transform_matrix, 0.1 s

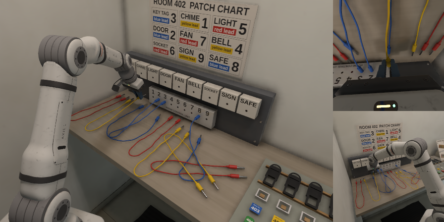R 712 0 79, 40 -15 -91, 35 94 0, 12. Camera -184 -403 608, 81 23 -53, 29 -96 2
matrix: -0.848 0.351 0.397 0.712 0.319 0.936 -0.147 0.000 -0.424 0.002 -0.906 0.079; gripper: 0.012

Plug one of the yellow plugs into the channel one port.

matrix: -0.842 0.370 0.394 0.712 0.336 0.929 -0.155 -0.028 -0.423 0.001 -0.906 0.075; gripper: 0.000
